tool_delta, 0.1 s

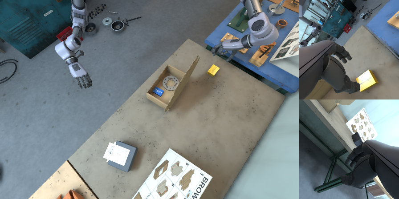R -429 753 401, 0 91 -41, 70 -29 -66, 32, tips 15 24 124, 23 70 125, 5 70 125, -13 71 122, -33 72 110. L 391 685 522, -16 97 -20, 78 0 -62, 65, tips 15 -7 124, 24 -86 126, 5 -87 125, -11 -40 66, -27 -38 60. Base. Camera 802, -5 93 35, 100 5 0

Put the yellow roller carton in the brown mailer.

R499499500500500500500t500500500i500501500m500501500r500501500l500500500 L499499500500500500501t500500500i500500500m500500500r500500500l500500499 B499507491
